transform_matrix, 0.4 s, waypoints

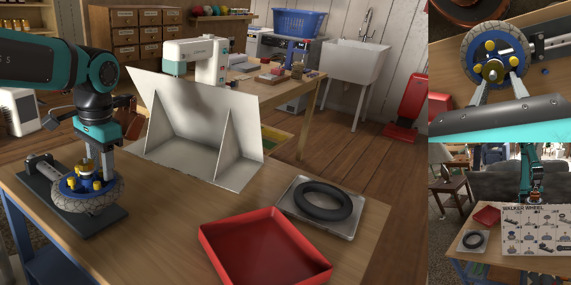R 413 261 111, -1 -1 -100, -38 93 0, 44. Camera 337 -352 488, 45 77 -45, 88 -47 7
matrix: -0.927 -0.375 -0.006 0.413 -0.375 0.927 -0.005 0.261 0.007 -0.003 -1.000 0.111; gripper: 0.044

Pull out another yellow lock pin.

matrix: -0.927 -0.376 -0.007 0.413 -0.376 0.927 -0.006 0.261 0.009 -0.003 -1.000 0.111; gripper: 0.000
